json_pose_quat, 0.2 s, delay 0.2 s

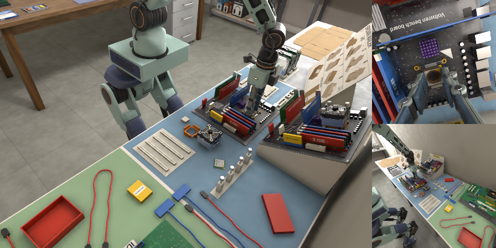R 479 111 41, 0 0 -100, 0 100 0, 28. Base. Camera 771 -612 630, -47 55 -69, 73 68 5
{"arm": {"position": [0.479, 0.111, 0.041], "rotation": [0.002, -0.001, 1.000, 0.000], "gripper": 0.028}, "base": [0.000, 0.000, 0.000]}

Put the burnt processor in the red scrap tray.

{"arm": {"position": [0.478, 0.104, 0.073], "rotation": [0.002, 0.000, 1.000, -0.001], "gripper": 0.023}}
